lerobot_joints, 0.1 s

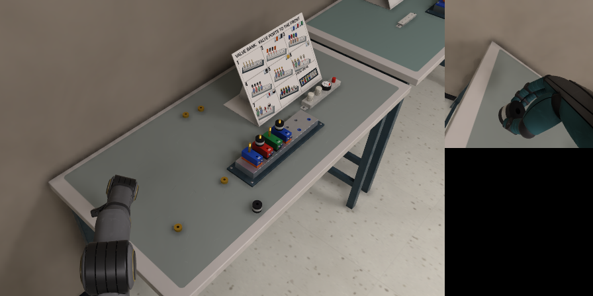R joints 48 23 9 99 17 24 -31, 475 -299 155, 1 0 -100, 92 -40 1, 23, tips 13 22 104, 20 57 105, 5 58 105. Torso joints 585. Base. Camera -267 56 1173, 48 -51 -71, -73 -69 0
{"j1.pos": 47.5, "j2.pos": 22.8, "j3.pos": 8.6, "j4.pos": 98.9, "j5.pos": 17.5, "j6.pos": 23.7, "j7.pos": -30.8, "grip.pos": 28, "thumb_x.pos": 13.2, "thumb_y.pos": 22.3, "thumb_z.pos": 104.1, "index_x.pos": 20.2, "index_y.pos": 57.5, "index_z.pos": 104.9, "middle_x.pos": 5.5, "middle_y.pos": 58.1, "middle_z.pos": 104.8, "t1.pos": 584.6, "forward.pos": 0.0, "left.pos": 0.0, "turn_left.pos": 0.0}

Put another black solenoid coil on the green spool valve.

{"j1.pos": 47.0, "j2.pos": 23.3, "j3.pos": 8.2, "j4.pos": 98.3, "j5.pos": 17.0, "j6.pos": 23.9, "j7.pos": -30.2, "grip.pos": 10, "thumb_x.pos": 14.4, "thumb_y.pos": 44.9, "thumb_z.pos": 96.1, "index_x.pos": 18.4, "index_y.pos": 46.2, "index_z.pos": 101.8, "middle_x.pos": 4.7, "middle_y.pos": 46.4, "middle_z.pos": 100.3, "t1.pos": 584.6, "forward.pos": -14.9, "left.pos": 1.0, "turn_left.pos": 0.0}
